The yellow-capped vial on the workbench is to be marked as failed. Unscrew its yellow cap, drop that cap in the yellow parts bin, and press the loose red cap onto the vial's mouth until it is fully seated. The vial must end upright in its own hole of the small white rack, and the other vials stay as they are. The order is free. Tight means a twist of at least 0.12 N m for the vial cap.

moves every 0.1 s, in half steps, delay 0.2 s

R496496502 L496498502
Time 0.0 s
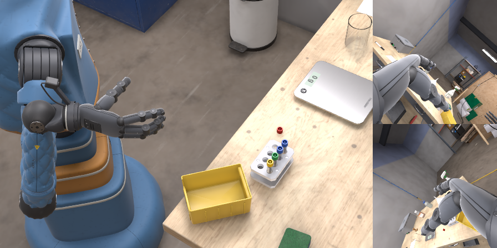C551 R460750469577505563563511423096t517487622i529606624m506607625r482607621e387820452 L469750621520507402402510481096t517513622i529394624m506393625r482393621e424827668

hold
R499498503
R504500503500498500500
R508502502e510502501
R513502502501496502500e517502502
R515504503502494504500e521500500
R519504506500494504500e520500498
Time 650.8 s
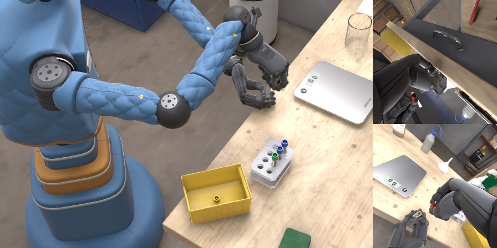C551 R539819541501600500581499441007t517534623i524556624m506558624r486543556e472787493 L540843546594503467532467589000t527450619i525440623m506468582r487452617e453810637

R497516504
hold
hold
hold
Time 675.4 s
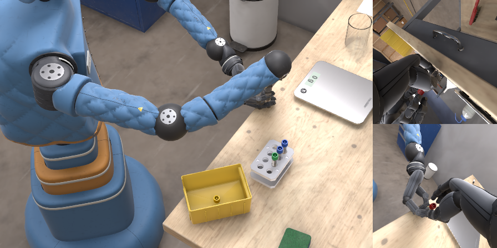C551 R537829545500600500504500600030t517524624i526570625m506570624r487540567e470795488 L540843546594503467532467589000t527450619i525440623m506468582r487452617e452810637

R496500502
R496500500
R495500498498500501500
R496498500
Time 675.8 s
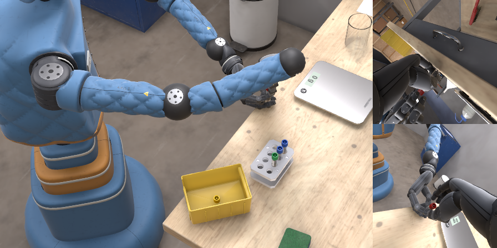C551 R537829545501600500475500597030t517524624i526570625m506570624r487540567e474791502 L540843546594503467532467589000t527450619i525440623m506468582r487452617e452810637

L496498502
hold
Rt500506500i499494500m500496501
hold
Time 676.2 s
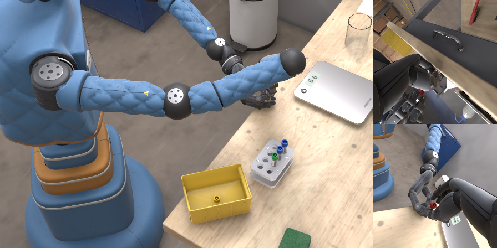C551 R537829545500600500475500597030t517524624i526570625m506570624r487540567e475791502 L540843546594503467532467589000t527450619i525440623m506468582r487452617e452810637

Rt500506500i499493500m500495500
Rt500505500i499493500m500494500
Rt500505500i499493500m500494500
Rt500505500i499493500m500494500
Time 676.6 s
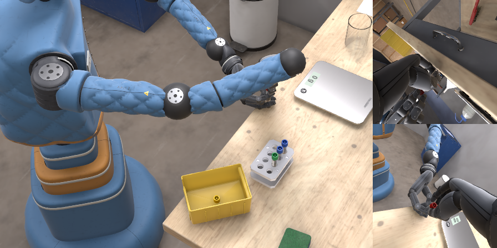C551 R537829545500600500475500597016t517531624i525562625m506564625r487540567e475791502 L540843546594503467532467589000t527450619i525440623m506468582r487452617e452810637

Rt500505499i500499499m500494499
Rt500506498i499494498m500497498
R496498502t502518494i499488496m500492496r500501498
Rt503524491i499485495m500489495r500500497
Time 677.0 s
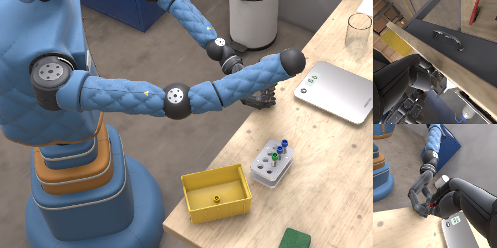C551 R537829545500600500475500597010t517533624i525559625m506560625r487540567e475791502 L540843546594503467532467589000t527450619i525440623m506468582r487452617e452810637

Rm500489495r500500497
Rr500500497
Ri499486494r500500497
Rr500500497
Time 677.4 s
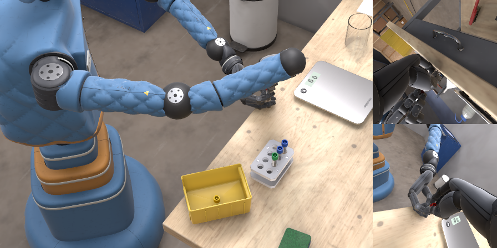C551 R537829545500600500475500597007t517535624i524558625m506559625r487540563e475791503 L540843546594503467532467589000t527450619i525440623m506468582r487452617e452810637

hold
Ri499486495r500501497
hold
hold
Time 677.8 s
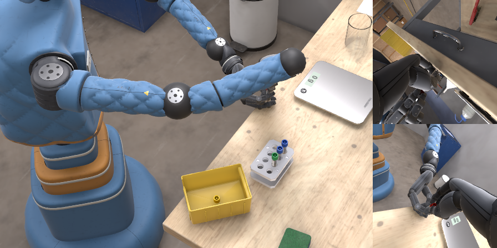C551 R537829545500600500475500597007t517535624i524558625m506559625r487540560e475791503 L540843546594504467532467589000t527450619i525440623m506468582r487452617e452810637

Rr500501498
hold
hold
R496498500499526498500e491508459
R494500501499554498500
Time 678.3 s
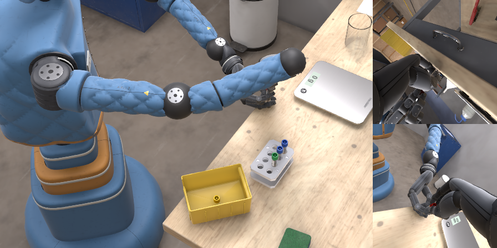C551 R537829545500600500475500597007t517535624i524558625m506559625r487542557e475791503 L540843546594504467532467589000t527450619i525440623m506468582r487452617e452810637

R495500498502568499500t503526489i499485494m500488494r500501500
R496500502502576499500t504528487i499483493m500487493
R496500502500582500500t505531485i498482492m500485492
R496500502502582499500e477492449
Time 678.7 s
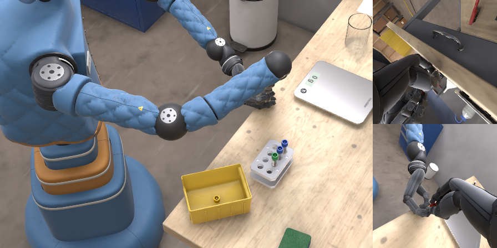C551 R537830545501600499522501597007t516535623i524558625m506559624r486543556e469795485 L540843546594503467532467589000t527450619i525440623m506468582r487452617e452810637

R496498502502580499500t506530486
R496498502502578499500
R496500502500578500500e498508496
R496500502501582502500
